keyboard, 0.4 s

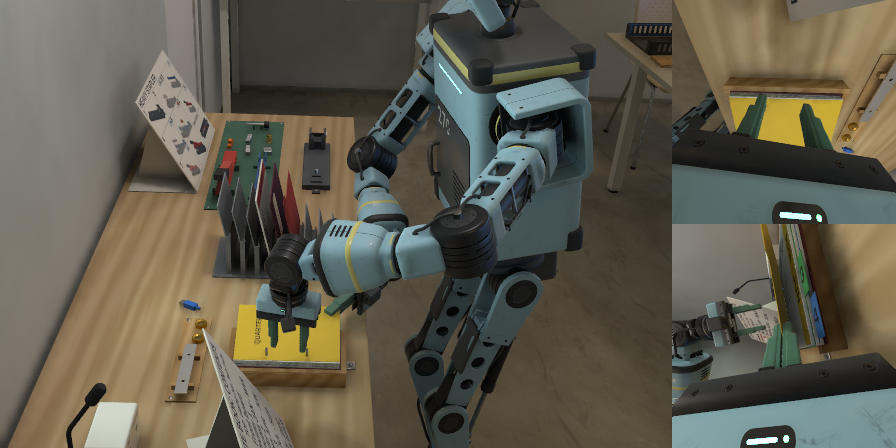R 30 1057 1436, -64 14 -76, 0 98 19, 0. L -51 1010 1272, 0 99 15, -98 -3 19, 45. Base. Camera 1916, 2 51 86, 100 -4 0

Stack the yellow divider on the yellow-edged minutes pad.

R> z18
